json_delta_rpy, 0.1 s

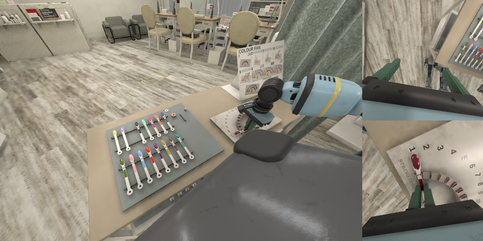R 295 -530 36, -2 -1 -100, 96 -27 -2, 9. L 423 287 301, 0 0 -100, 0 -100 0, 110. Base. Head -37 47. Camera 198 -48 485, 54 -41 -73, -61 -79 0

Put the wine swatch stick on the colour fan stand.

{"right": {"position": {"x": 0.5, "y": -0.7, "z": -0.2}, "grip": 0.22}}
